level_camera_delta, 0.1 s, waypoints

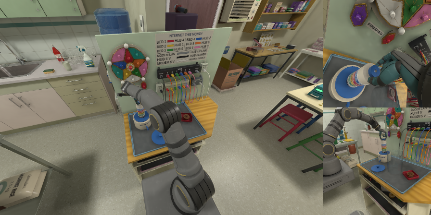R -163 510 590, 0 100 1, 22 -1 98, 21, tips 12 16 104, 13 62 105, 5 36 61. Base. Head -18 44. Camera 767, 0 69 72, 100 0 0

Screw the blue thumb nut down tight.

R500496500503453500504t500497500i500502500m500500500 B500501500 E501500
